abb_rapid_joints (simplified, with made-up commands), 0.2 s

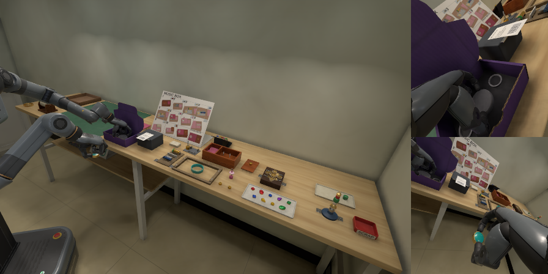R joints 15 25 -26 127 20 -89 24, 518 -104 141, 1 4 -100, 94 35 2, 12, tips 18 26 108, 25 64 109, 6 45 63, -14 43 57. L joints 19 60 -41 106 23 -62 70, 584 317 20, 0 -1 -100, -95 -32 0, 31, tips 17 -14 112, 27 -79 113, 6 -45 63, -14 -43 56. Torso joints 677. Base. Camera 745 -977 670, 27 85 -45, 96 -26 7
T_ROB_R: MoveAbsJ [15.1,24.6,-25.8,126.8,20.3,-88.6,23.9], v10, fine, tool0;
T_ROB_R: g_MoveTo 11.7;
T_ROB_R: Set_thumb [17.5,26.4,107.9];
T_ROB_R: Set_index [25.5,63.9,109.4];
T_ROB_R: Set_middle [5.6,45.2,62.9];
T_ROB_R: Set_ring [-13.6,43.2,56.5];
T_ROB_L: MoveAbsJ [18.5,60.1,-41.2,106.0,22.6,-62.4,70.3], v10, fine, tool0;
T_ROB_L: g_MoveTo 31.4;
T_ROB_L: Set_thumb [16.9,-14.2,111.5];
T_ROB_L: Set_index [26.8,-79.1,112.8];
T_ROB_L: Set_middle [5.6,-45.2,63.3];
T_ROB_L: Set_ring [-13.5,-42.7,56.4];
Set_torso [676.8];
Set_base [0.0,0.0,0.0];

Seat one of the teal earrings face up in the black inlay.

T_ROB_R: g_MoveTo 0.0;
T_ROB_R: Set_thumb [18.7,32.0,105.4];
T_ROB_R: Set_index [24.5,56.1,105.6];
T_ROB_R: Set_middle [5.6,44.7,63.6];
T_ROB_R: Set_ring [-13.5,43.2,56.5];
T_ROB_L: MoveAbsJ [18.7,60.6,-40.6,106.8,23.3,-63.4,70.2], v40, fine, tool0;
T_ROB_L: g_MoveTo 31.3;
T_ROB_L: Set_thumb [17.0,-13.2,113.1];
T_ROB_L: Set_index [26.8,-79.6,114.3];
T_ROB_L: Set_middle [5.6,-45.2,63.2];
T_ROB_L: Set_ring [-13.5,-42.7,56.3];
